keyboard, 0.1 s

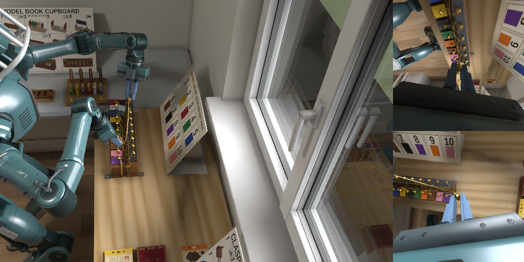R -177 1100 1066, 41 88 22, 46 0 -89, 10. L -158 1100 1305, -9 91 -40, 97 -1 -24, 10. Base. Camera 1349, 6 69 72, 100 -8 0

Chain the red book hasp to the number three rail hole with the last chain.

R> x10 L> x10 B -1 10 1.8
